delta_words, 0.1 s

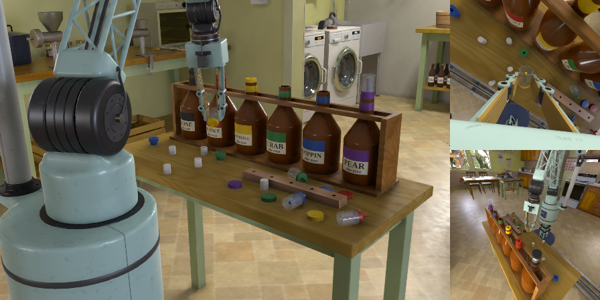R -50 388 1565, 6 100 7, 96 -4 -26, 36. Camera 586, -1 32 95, 100 3 0

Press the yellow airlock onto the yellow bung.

R right 12 up 37 away 13 tipaway 10 ccw 1 tipright 3 close 10
